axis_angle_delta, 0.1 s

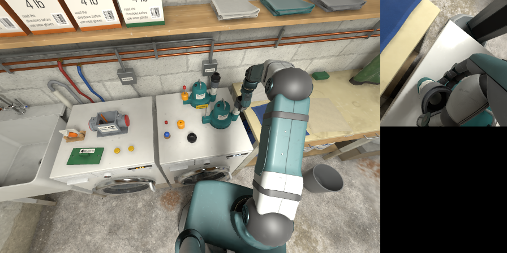R 681 46 185, 58 16 -80, -77 -21 -60, 64, tips 22 5 124, 21 83 126, 4 85 124. Base. Head 15 58. Camera 6 191 879, 51 14 -85, 26 -97 0

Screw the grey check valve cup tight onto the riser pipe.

position: 0.2 0.1 -0.2; gripper: 8.2; thumb: -0.4 -0.8 0.0; index: 0.0 1.4 0.0; middle: -0.1 1.1 0.1
head: -0.1 -0.1
